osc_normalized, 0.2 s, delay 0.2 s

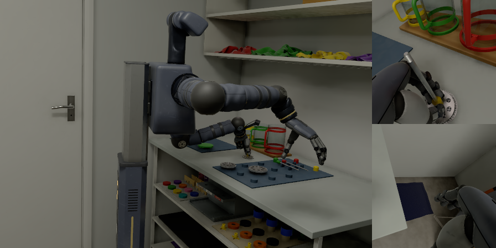R 399 -441 240, 0 0 -100, 87 -50 0, 96, tips 15 -12 123, 21 106 124, 4 106 125, -13 107 122, -28 104 102. L 560 391 29, 33 -9 -94, -26 -97 0, 8, tips 16 -36 124, 24 -58 124, 5 -59 124, -10 -40 60, -21 -40 54. Base. Camera -263 -1557 565, 23 96 -19, 97 -22 5

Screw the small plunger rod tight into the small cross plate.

[0.000, 0.000, 0.000, 0.000, 0.000, 0.000, -1.00, 0.000, 0.000, 0.000, 0.000, 0.000, 0.000, 0.000, 0.000, 0.000, 0.000, 0.000, 0.000, 0.000, 0.000, 0.000, 0.003, -0.001, 0.000, 0.009, -0.006, -0.531, 1.00, 0.000, 0.000, 0.000, 0.000, 0.000, 0.000, 0.000, 0.000, 0.000, -0.006, -0.001, -0.008, 0.000, 0.000, 0.000, 0.000, 0.000, 0.000]
